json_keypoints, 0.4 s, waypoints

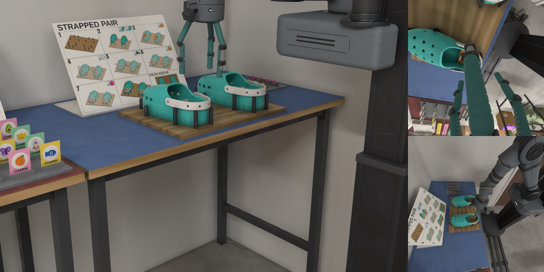R 464 96 161, 3 1 -100, -47 -88 -2, 105. Base. Camera -588 1031 449, 71 -63 -32, -66 -75 0
{"arm": {"points": [460.0, 95.0, 281.1, 493.7, 150.8, 162.5, 434.8, 40.6, 159.8]}, "base": [0.0, 0.0, 0.000]}

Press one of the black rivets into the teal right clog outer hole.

{"arm": {"points": [495.8, -1.7, 280.1, 520.9, 31.2, 162.6, 501.8, -32.9, 159.6]}, "base": [0.0, 0.6, 0.000]}
